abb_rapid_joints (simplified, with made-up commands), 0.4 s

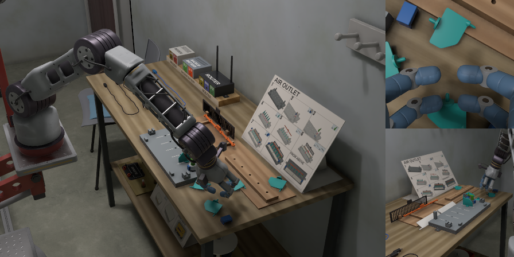R joints 60 51 75 31 54 -19, 752 -555 41, 40 14 -91, 49 -87 8, 16, tips 18 -16 130, 18 16 130, -18 16 131, -18 -16 130. Torso joints 323. Base. Camera 175 -1574 980, 37 77 -52, 90 -44 -1
MoveAbsJ [59.7,50.5,74.7,30.6,53.8,-18.6], v10, fine, tool0;
g_MoveTo 15.6;
Set_thumb [18.1,-16.1,130.4];
Set_index [18.4,15.5,130.1];
Set_middle [-18.4,16.3,130.6];
Set_ring [-18.4,-16.4,130.3];
Set_torso [322.8];
Set_base [0.0,0.0,0.0];

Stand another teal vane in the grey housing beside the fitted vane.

MoveAbsJ [59.8,51.7,76.2,31.7,51.2,-19.6], v60, fine, tool0;
g_MoveTo 15.8;
Set_thumb [18.1,-15.9,131.2];
Set_index [18.4,15.3,130.1];
Set_middle [-18.4,16.0,130.4];
Set_ring [-18.4,-16.3,130.1];
Set_base [0.0,-0.1,0.0];
